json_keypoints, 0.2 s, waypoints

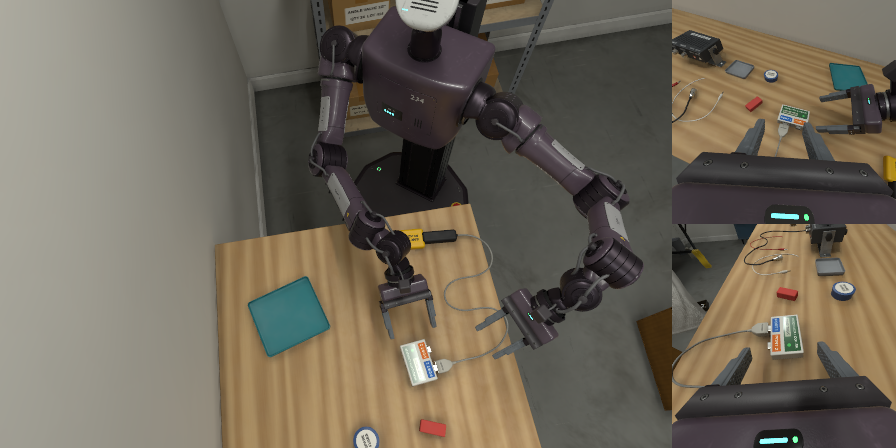R 594 284 906, 55 58 -60, 72 -69 0, 94. L 558 440 1030, 67 -42 -62, -53 -85 0, 54. Camera 831 316 2046, -30 -27 -91, -53 85 -7
{"right": {"points": [528.0, 214.4, 978.6, 552.8, 323.2, 906.6, 635.3, 244.5, 906.3]}, "left": {"points": [477.7, 490.6, 1103.9, 538.3, 409.1, 1030.1, 577.5, 471.8, 1030.1]}}

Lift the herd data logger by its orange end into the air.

{"right": {"points": [528.0, 214.4, 972.7, 553.1, 323.4, 901.2, 635.5, 244.6, 900.8]}, "left": {"points": [477.6, 490.6, 1103.3, 538.3, 409.2, 1029.5, 577.4, 471.8, 1029.5]}}
